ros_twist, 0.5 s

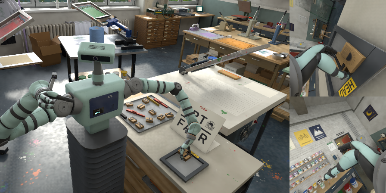R 396 -346 677, 88 48 3, 44 -82 35, 81, tips 13 -10 103, 18 89 104, 3 90 105. L 410 427 24, 34 1 -94, -1 100 0, 67, tips 13 0 105, 17 -79 105, 3 -79 105. Base. Camera 1043 -560 1083, -65 58 -49, 63 77 9

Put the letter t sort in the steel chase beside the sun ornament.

right_twist: {linear: {x: 0.000, y: 0.000, z: 0.000}, angular: {x: 0.00, y: 0.00, z: 0.00}}
right_gripper: {position: 0.081}
right_thumb: {thumb_x: 0.000, thumb_y: 0.000, thumb_z: 0.000}
right_index: {index_x: 0.000, index_y: 0.000, index_z: 0.000}
right_middle: {middle_x: 0.000, middle_y: 0.000, middle_z: 0.000}
left_twist: {linear: {x: 0.001, y: 0.001, z: 0.012}, angular: {x: 0.36, y: 0.05, z: 0.02}}
left_gripper: {position: 0.067}
left_thumb: {thumb_x: 0.000, thumb_y: 0.000, thumb_z: 0.000}
left_index: {index_x: 0.000, index_y: 0.000, index_z: 0.000}
left_middle: {middle_x: 0.000, middle_y: 0.000, middle_z: 0.000}
cmd_vel: {linear: {x: 0.000, y: 0.000}, angular: {z: 0.000}}
